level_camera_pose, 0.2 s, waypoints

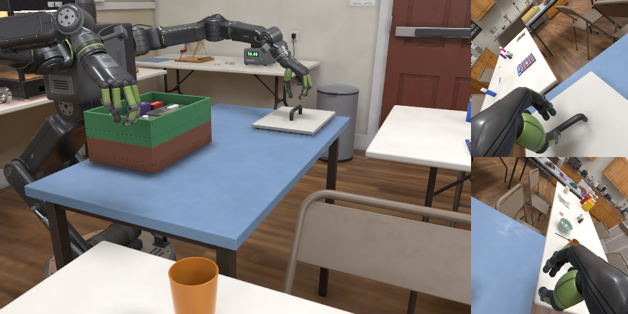R -241 232 893, 2 100 0, 79 -2 -62, 25, tips 15 27 124, 24 66 125, 7 67 125, -10 41 66, -21 39 59. L 216 315 1529, 1 100 0, -90 1 44, 24, tips 15 -27 124, 24 -67 125, 6 -66 125, -10 -40 66, -21 -39 59. Base. Camera 417, 0 34 94, 100 1 0
R440558473502600500579498438025t500500500i500500500m500500500r500500500l500500500 L554579632501600500410501544024t500500500i500500500m500500500r500500500l500500500 B500500500

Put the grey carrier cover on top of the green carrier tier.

R441559473502600500579498438025 L555580632501600500410501544024r500500499
